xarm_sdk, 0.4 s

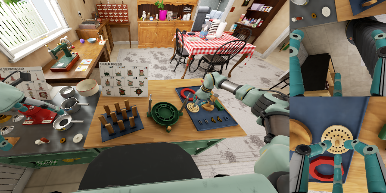R 539 -436 79, 1 0 -100, 36 93 0, 32, tips 0 -24 147, 20 12 147, -21 12 147. L 291 380 366, 0 0 -100, 36 -93 0, 142, tips 0 82 147, 71 -41 147, -71 -41 147. Base. Head -4 47. Camera 98 14 666, 68 -6 -73, -8 -100 1
right.set_servo_cartesian([538.5, -436.5, 78.8, -180.0, 0.3, 159.1])
right.set_gripper_position(190)
right.move_thumb(0.0, -23.6, 146.6)
right.move_index(20.3, 11.9, 146.5)
right.move_middle(-21.1, 12.3, 146.9)
left.set_servo_cartesian([291.1, 379.5, 366.1, -179.9, -0.2, 20.8])
left.set_gripper_position(850)
left.move_thumb(0.0, 82.0, 146.6)
left.move_index(71.1, -41.0, 146.5)
left.move_middle(-71.1, -41.0, 146.5)
base.move(0.0, 0.0, 0.0)
head.move(-4.4, 47.2)

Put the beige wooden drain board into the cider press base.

right.set_servo_cartesian([541.3, -435.8, 77.5, -179.9, 0.1, 159.1])
right.set_gripper_position(186)
right.move_thumb(0.0, -23.5, 146.2)
right.move_index(20.2, 11.7, 146.6)
right.move_middle(-20.9, 12.4, 147.0)
left.set_servo_cartesian([294.1, 380.1, 365.0, -179.8, 0.1, 20.8])
base.move(1.3, 0.1, 0.0)
